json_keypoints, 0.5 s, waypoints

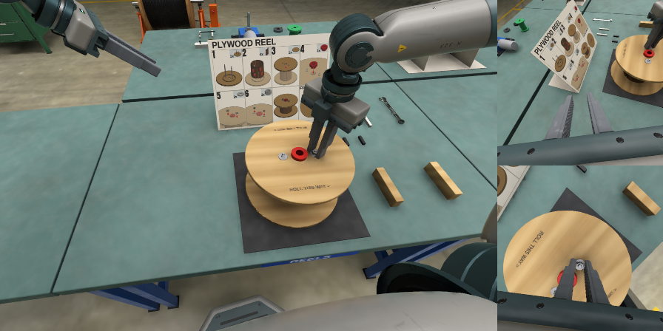R 450 -286 1024, 0 0 -100, -92 -38 0, 18. L 689 71 1171, 20 -64 -74, -95 -30 0, 29. Base. Camera 128 -20 1449, 59 -16 -79, -26 -97 0
{"right": {"points": [450.3, -285.7, 1144.1, 467.8, -278.7, 1024.0, 432.6, -293.2, 1024.1]}, "left": {"points": [664.7, 147.5, 1259.9, 665.7, 63.4, 1170.9, 712.2, 78.1, 1171.0]}, "base": [0.0, 0.0, 0.000]}

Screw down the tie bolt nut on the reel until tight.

{"right": {"points": [450.4, -286.3, 1152.0, 466.2, -275.8, 1032.0, 434.6, -297.1, 1032.0]}, "left": {"points": [664.6, 147.4, 1259.9, 665.6, 63.3, 1170.9, 712.1, 77.9, 1170.9]}, "base": [0.1, 0.0, 0.000]}
